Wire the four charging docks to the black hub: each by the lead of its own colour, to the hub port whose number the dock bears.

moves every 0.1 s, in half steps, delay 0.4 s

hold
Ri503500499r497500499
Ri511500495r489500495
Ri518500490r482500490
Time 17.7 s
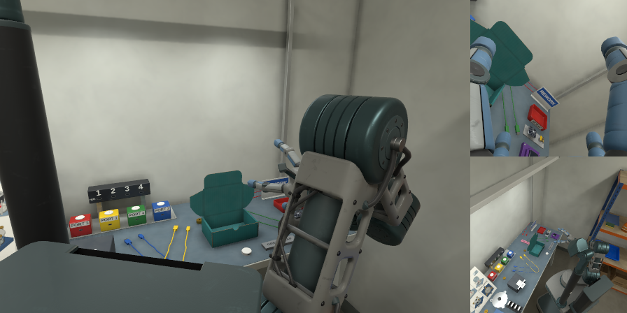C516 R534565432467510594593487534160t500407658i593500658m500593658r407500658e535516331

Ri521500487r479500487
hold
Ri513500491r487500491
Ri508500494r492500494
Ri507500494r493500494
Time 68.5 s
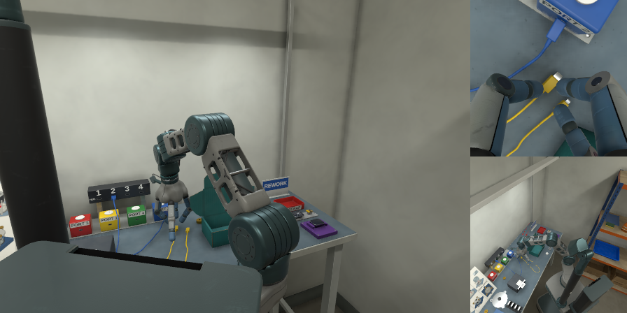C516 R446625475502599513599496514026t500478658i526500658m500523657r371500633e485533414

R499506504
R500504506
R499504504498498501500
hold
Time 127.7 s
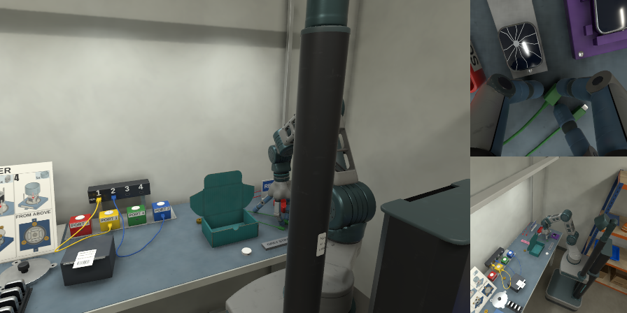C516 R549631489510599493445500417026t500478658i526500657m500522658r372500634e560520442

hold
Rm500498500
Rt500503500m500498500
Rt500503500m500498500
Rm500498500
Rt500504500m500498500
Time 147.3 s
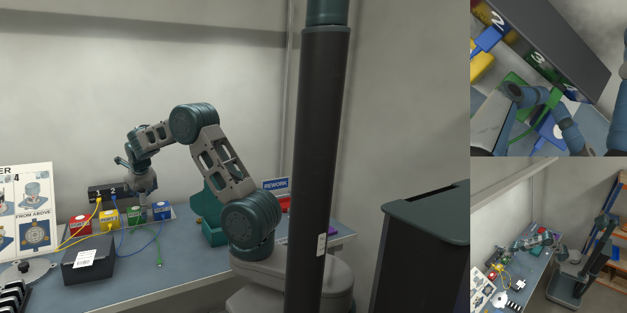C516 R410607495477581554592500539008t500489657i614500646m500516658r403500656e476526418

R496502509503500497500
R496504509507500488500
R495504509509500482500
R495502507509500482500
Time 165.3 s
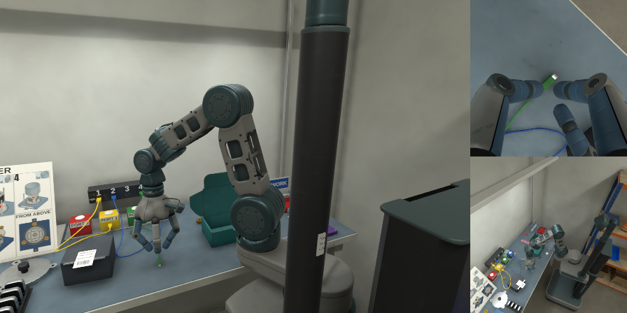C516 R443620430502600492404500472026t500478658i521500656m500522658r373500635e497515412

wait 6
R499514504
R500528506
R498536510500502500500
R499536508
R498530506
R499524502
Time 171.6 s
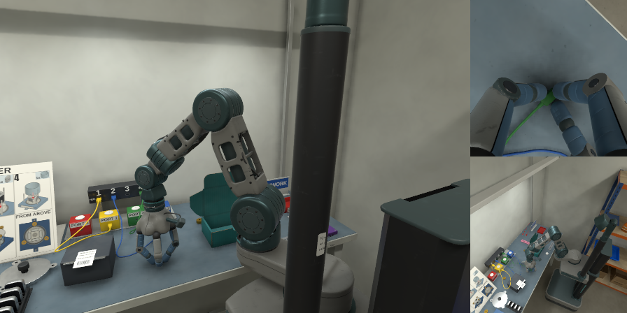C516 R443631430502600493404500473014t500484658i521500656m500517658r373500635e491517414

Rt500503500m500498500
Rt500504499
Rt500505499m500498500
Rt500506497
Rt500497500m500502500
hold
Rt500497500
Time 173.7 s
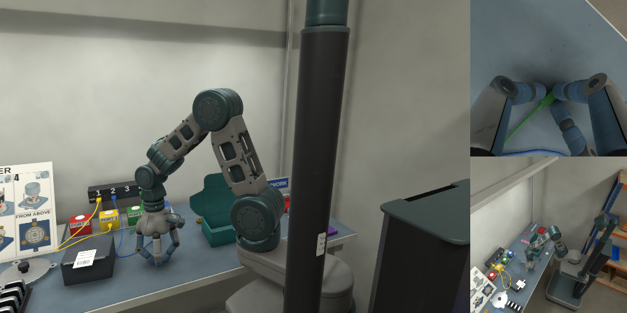C516 R443631429502600492404500473016t500482657i521500656m500517657r373500635e491517414

R500472500t500499500m500502500
R500486500m500502500
Rm500502500
R500500500t500501500
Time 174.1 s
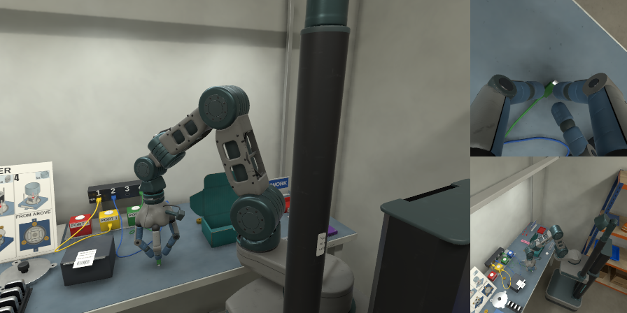C516 R443623429502600493404500473023t500478658i521500656m500519658r373500635e496515412

hold
Ri503500502
hold
hold
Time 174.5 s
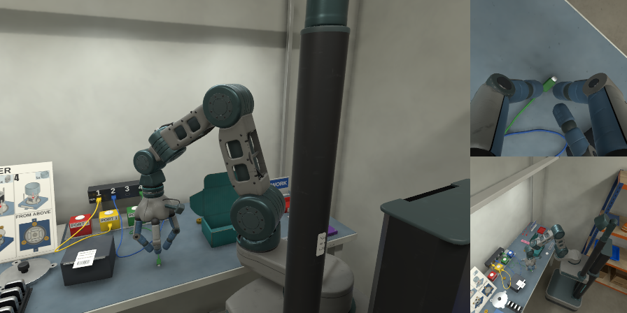C516 R443620429502600492404500473025t500477658i521500656m500522658r373500635e497515412

Ri502500501
hold
Ri501500500
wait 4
R499514504
R497528507500498500500
R496536511
R496536509
R498530506
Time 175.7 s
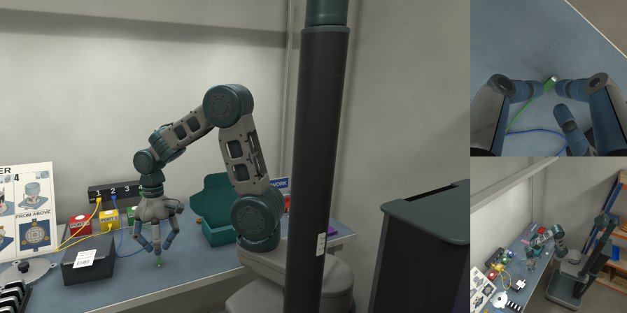C516 R443620429502600492404500473025t500478658i524500657m500522658r373500635e497515412

R499522502
R500516500
R500512500
R501508498
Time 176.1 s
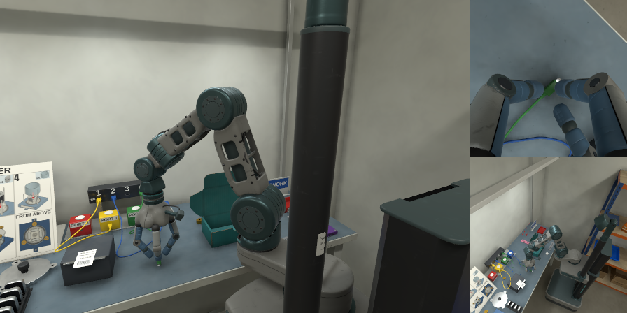C516 R442627431502600492404500472025t500478658i524500657m500522658r373500635e492517414

R501506496
R502506494
R501504492
hold
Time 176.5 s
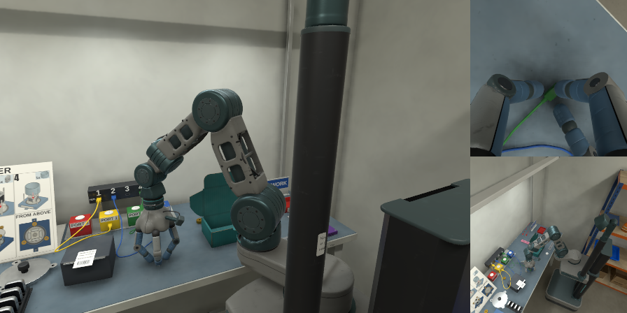C516 R442630431502600492404500472025t500478658i523500657m500522658r373500635e490518415

R501504498
hold
Rt500499499
Rt500503500m500498500
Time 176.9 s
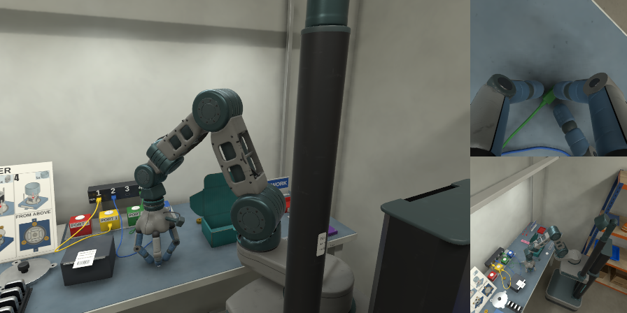C516 R442631430502600492404500472025t500478658i522500656m500522658r373500635e491517415

hold
Rm500498500
Rt500503500m500498500
Rt500503500m500498500
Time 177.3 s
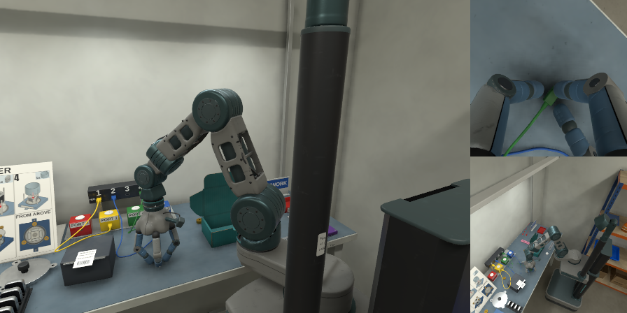C516 R442631430502600492404500472025t500478658i522500656m500522658r373500635e491517415

Rm500498500
Rt500503500m500498500
Rt500503500m500498500
Rt500503500m500498500
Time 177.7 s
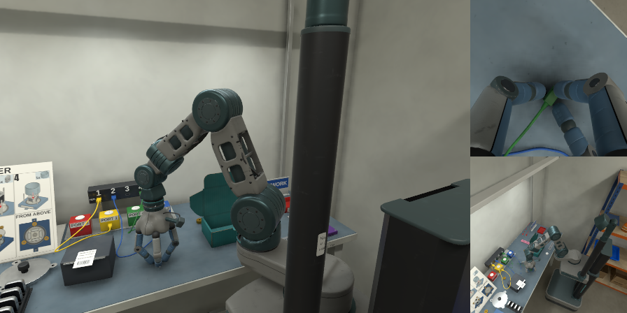C516 R442631430502600492404500472019t500482658i522500656m500520658r373500635e491517415

Rt500503500m500498500
Rt500503500i501500501m500498500
Rt500503500m500498500
Rt500504500m500498500
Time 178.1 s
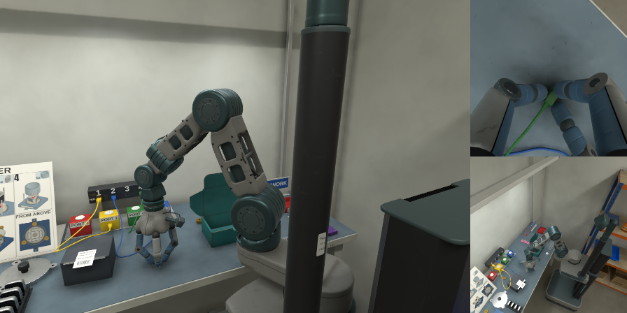C516 R442631430502600492404500472014t500485658i522500656m500518658r373500635e491517415

R498502499t500505499
R498492499t500506497
R499480497m500498500
R501472498t500502498
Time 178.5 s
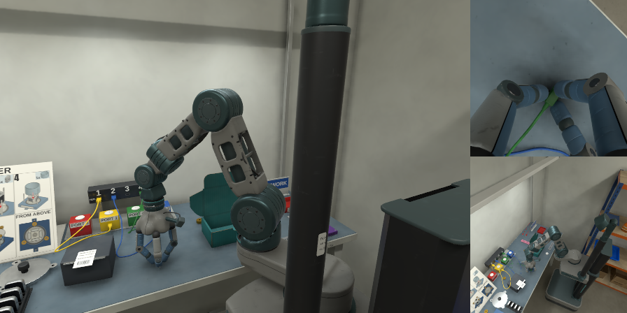C516 R443631430502600492404500472011t500487659i523500657m500516658r373500635e491517415

R501472498m500498500
R500482500t500499499
hold
hold
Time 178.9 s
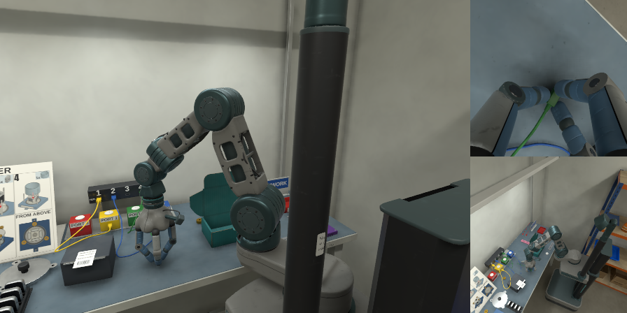C516 R443627430502600493404500472010t500489657i523500657m500518660r373500635e493516414

Rt500501501m500495498
R500496500t500505498i538500507m500486493r504500504
R500478500t500519488i595500485m500465477r506500505
R503458497500502500500t500531475i585500488m500452459r506500506
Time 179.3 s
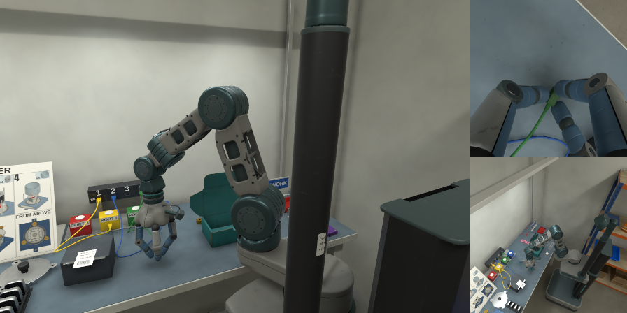C516 R443625430502600492404500472011t500488657i523500657m500518660r373500635e494516413

R510448487502512501500t500534471i552500486m500450452r507500506
R518448475504526501500t500533473i510500496r507500505
R530444462505544504500t500531475i496500502m500450451r507500505
R540436451504556506500i493500504m500449451r507500505
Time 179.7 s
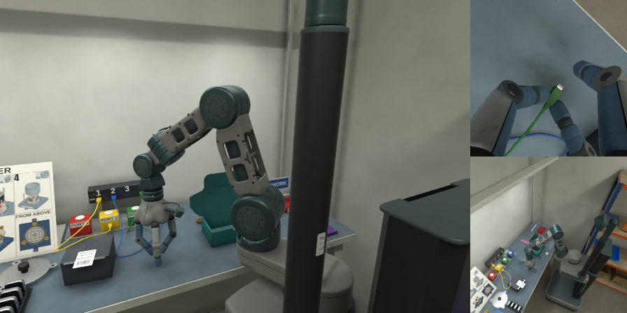C516 R443620430502600492404500472006t500489656i593500657m500514658r377500639e497515412

R545432445504562506500r507500505e596498430
R546432443503564508500i495500502r507500505
R544432442503564508500r507500505
R545432445501564509500i497500501r507500504
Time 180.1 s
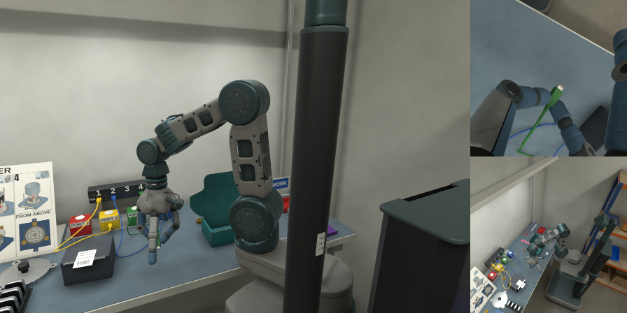C516 R447610424498600495400498496005t500490655i604500653m500515658r384500644e506512405

R540438451498564510500r507500504
R532446461498564510500r508500504
R520462482498564510500
R506480502498564510500t500530476r505500503
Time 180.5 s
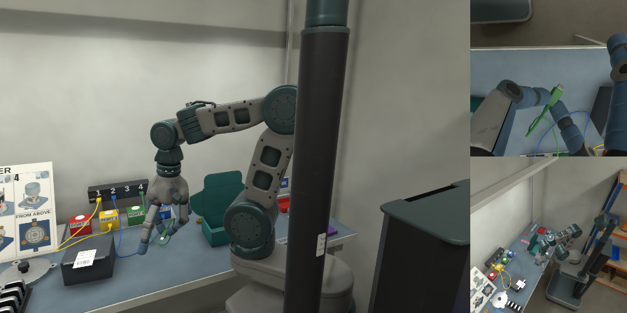C516 R457595412490600501410490542005t500490655i599500655m500515658r392500650e528514391

R492498527498562510500
R481510544498562512500
R473522558497564514500
R468530567499564514500
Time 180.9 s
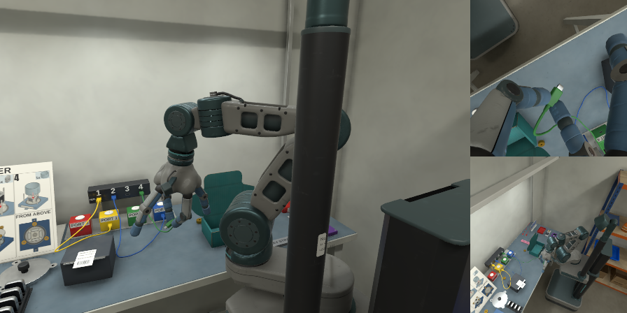C516 R462585405483598507440484579005t500490655i598500655m500515658r400500654e542522382

R465532572498562516500
R465532574497562518500
R465532574496562520500
R462532571496560522500
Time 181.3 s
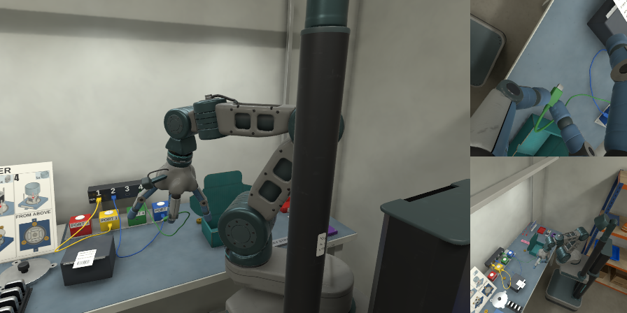C516 R457589418479597515490483598005t500490655i598500655m500514658r402500655e536519379

R460532570496560522500
R456532569496558522500
R444532573504556523500
R430534576514554520500
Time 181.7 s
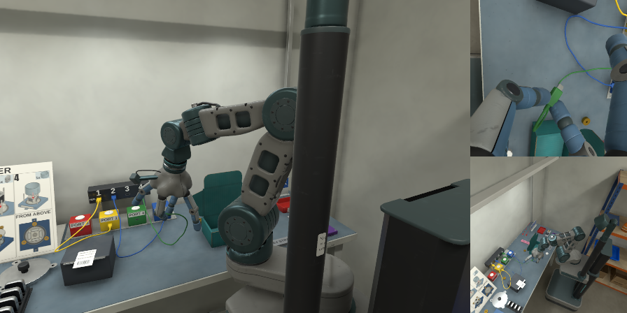C516 R450595431475595521532487594005t500490655i598500655m500514658r402500656e528515382

R415534576522550519500
R405532574527546519500
R410530566525540518500
R421526553522532519500
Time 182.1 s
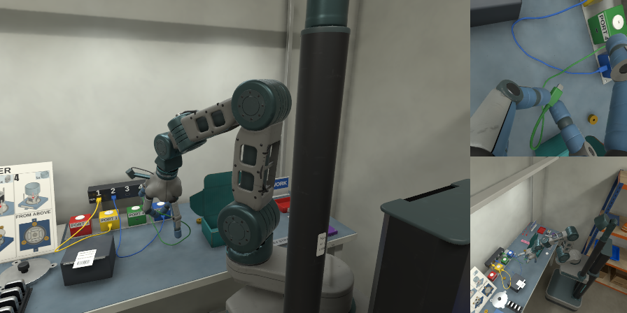C516 R437603449473590535573496568005t500490655i598500655m500514658r402500656e508512391

R442518538518522515500
R465510525513514510500
R483504511
hold
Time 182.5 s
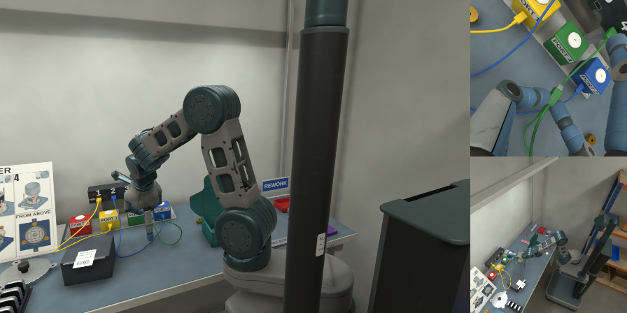C516 R421609463476580555590497544005t500490655i598500655m500514658r402500656e489515396

R498498499
hold
R500500500t500529479i496500502m500449450r505500501
Rr506500502
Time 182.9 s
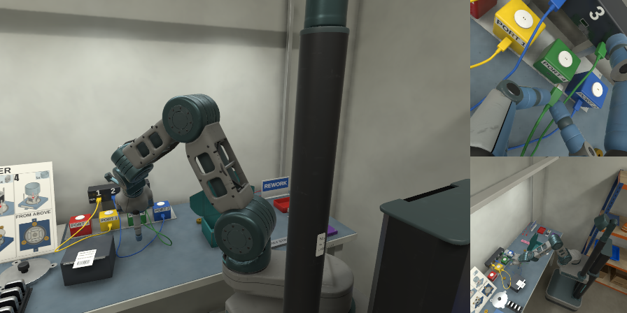C516 R415611468477575562594499535005t500490655i598500655m500514658r402500656e478520397

Rr524500508
Rr524500507
Rr524500506
Rr524500504
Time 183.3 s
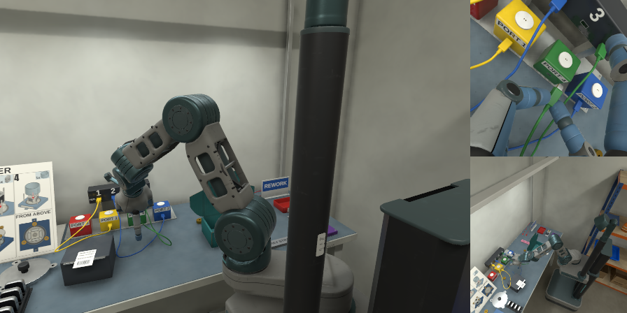C516 R414610468477574563593499536005t500490655i596500656m500514658r404500656e478520397

Rr524500502
Rr524500500
Rr524500499
hold
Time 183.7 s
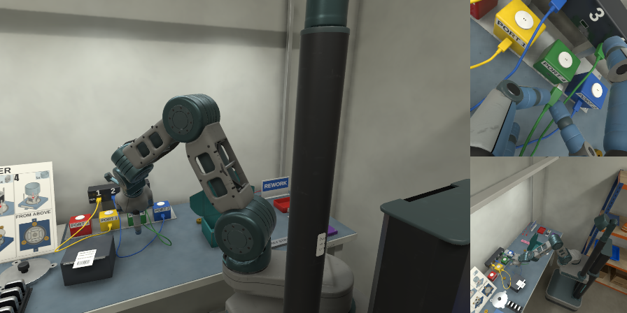C516 R415610468477574563593499536005t500490655i594500657m500514658r428500664e478520397

hold
hold
hold
R498518506497502497500
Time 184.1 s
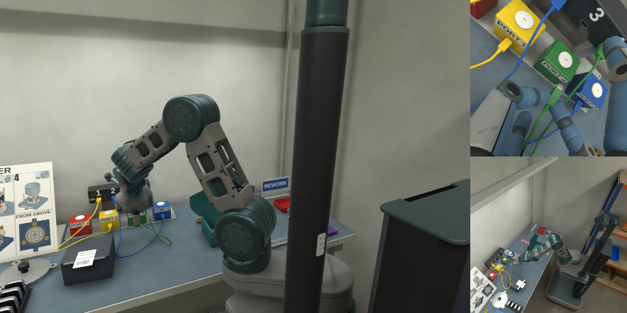C516 R415610468477574563593499536005t500490655i594500657m500514658r456500665e478520397

R495536513495504492500
R491548518492506486500
R492548516493506484500
R495542513495506490500
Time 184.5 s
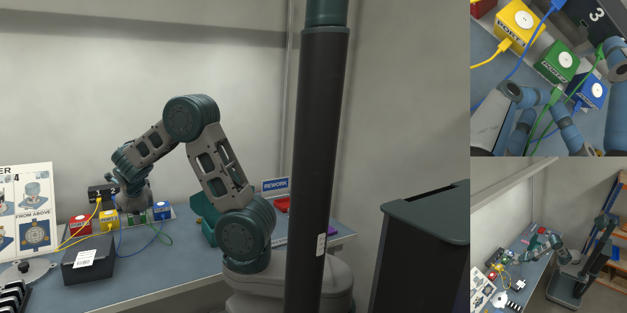C516 R415612468478575562594499535005t500490655i594500657m500514658r462500664e477520398

R496536511
R496530509498500499500
R497526507
R499518504500500500500r507500497
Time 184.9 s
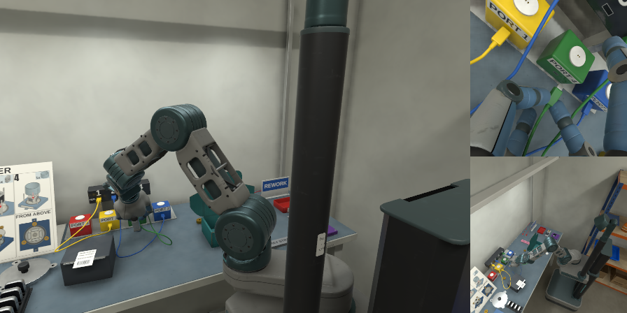C516 R413622471488580559595491531005t500490655i594500657m500514658r462500664e468527403

Rr503500497
Rr499500499
Rr496500500
hold
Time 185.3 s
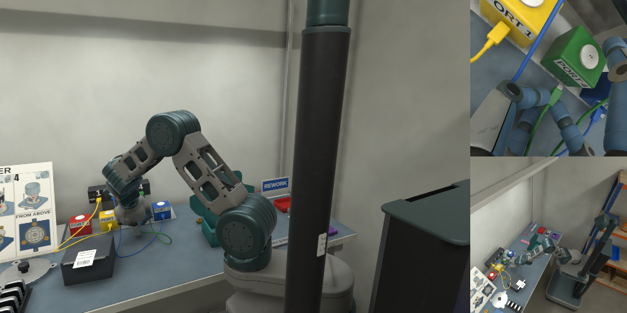C516 R413626473488580558595491531005t500490655i594500657m500514658r470500662e466530405

Rm501449450r497500500
R499502502
R497504507
R494506515
R493508517501500498500
R494506515r497500501
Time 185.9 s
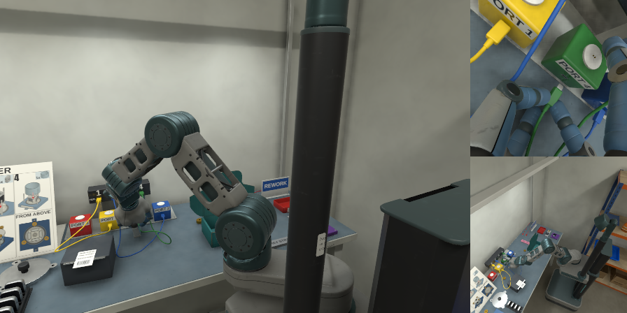C516 R412627473489580559595491531005t500490655i594500657m500514658r473500659e465530405

R496504509r498500500
R497502507r499500499
R497500507r500500499
R497498507r501500499
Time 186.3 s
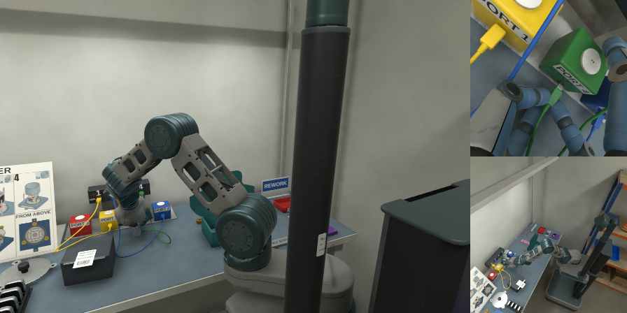C516 R412628475489580559595490531005t500490655i594500657m500514658r474500658e464532406

R497496507r503500498
R497494507
hold
hold
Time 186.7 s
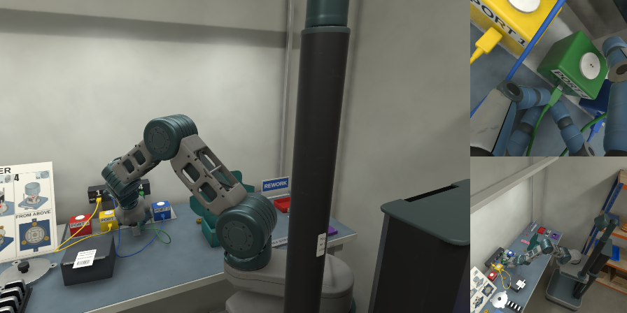C516 R411628476489580559595490531005t500490655i594500657m500514658r475500657e464532407

R498496506
hold
R497496507
R496498509
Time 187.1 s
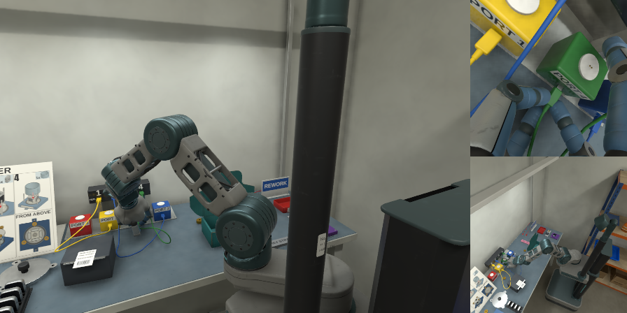C516 R411628476490580559594490531005t500490655i594500657m500514658r477500655e464532407

R495498513
R493498517
R493496519
R493496519
